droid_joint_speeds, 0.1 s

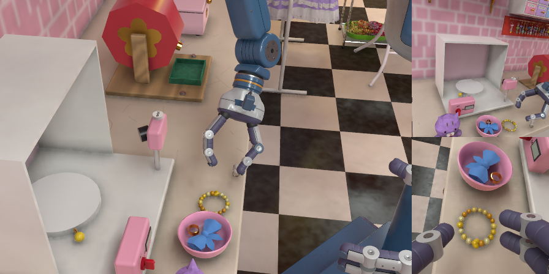R joints 125 26 134 -31 46 38, 486 -195 931, 62 35 -70, 71 -64 30, 43, tips 0 -34 146, 12 26 147, -12 26 147. L joints 137 36 100 67 -71 -49, 583 177 1183, 30 -95 -6, -95 -31 9, 126, tips 0 75 145, 12 -74 147, -12 -74 147. Torso joints 805. Camera 962 348 1592, -48 -61 -64, -79 61 1

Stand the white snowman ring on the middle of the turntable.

[-0.01, 0.57, 0.09, -0.08, -0.20, -0.64, 0.72, 0.000, -0.061, -0.010, 0.000, -0.023, -0.010, 0.000, -0.019, -0.010, -0.01, 0.01, -0.01, -0.01, -0.01, 0.01, 0.00, 0.000, 0.000, 0.000, 0.000, 0.000, 0.000, 0.000, 0.000, 0.000, 0.000]
